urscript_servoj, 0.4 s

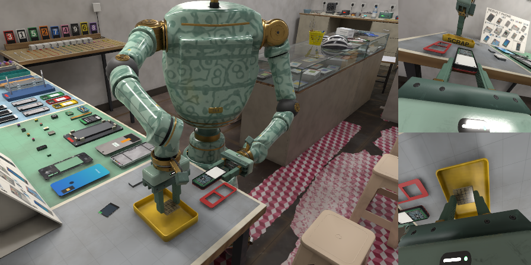R joints 89 22 -97 48 -116 91 -33, 627 -231 49, 1 0 -100, 55 -84 1, 40. L joints 20 18 -55 85 -2 15 16, 459 -59 0, 58 -81 3, -81 -58 1, 50. Torso joints 338. Base. Camera 1198 -256 559, -87 16 -47, 17 99 1
servoj([1.5464, 0.3803, -1.7013, 0.8393, -2.0275, 1.5923, -0.5841]) # right
rq_move(162) # right
servoj([0.3563, 0.3150, -0.9624, 1.4862, -0.0296, 0.2682, 0.2745]) # left
rq_move(140) # left
set_torso([0.338])
set_base([0.000, 0.000, 0.0000])

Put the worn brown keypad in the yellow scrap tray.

servoj([1.5432, 0.3773, -1.7011, 0.8376, -2.0298, 1.5881, -0.5800]) # right
rq_move(167) # right
servoj([0.3572, 0.3147, -0.9631, 1.4851, -0.0287, 0.2672, 0.2759]) # left
rq_move(161) # left
set_base([0.000, 0.000, 0.0003])
